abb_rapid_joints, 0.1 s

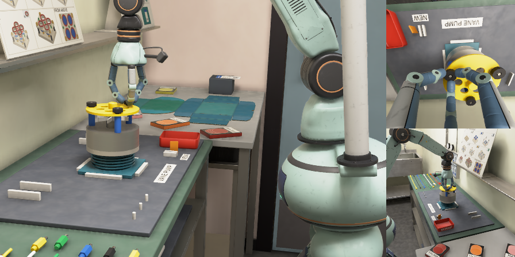R joints -11 19 96 -2 58 -46, 481 93 190, 1 0 -100, 53 85 0, 19, tips 0 -19 146, 16 9 146, -13 9 146. Torso joints 286. Base. Camera 67 1431 465, 17 -95 -24, -98 -18 3
MoveAbsJ [-10.9,18.8,96.3,-1.6,57.5,-46.5], vmax, fine, tool0;
g_MoveTo 19.4;
Set_thumb [0.0,-19.0,145.6];
Set_index [15.7,8.7,145.8];
Set_middle [-13.4,8.9,145.9];
Set_torso [285.9];
Set_base [0.0,0.0,0.0];

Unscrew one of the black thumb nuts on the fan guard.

MoveAbsJ [-10.7,18.8,96.2,-1.3,57.6,-76.9], vmax, fine, tool0;
g_MoveTo 4.8;
Set_thumb [0.0,-5.7,139.7];
Set_index [-1.4,-2.1,135.7];
Set_middle [4.6,-0.2,135.7];
Set_base [-0.2,-0.2,0.0];
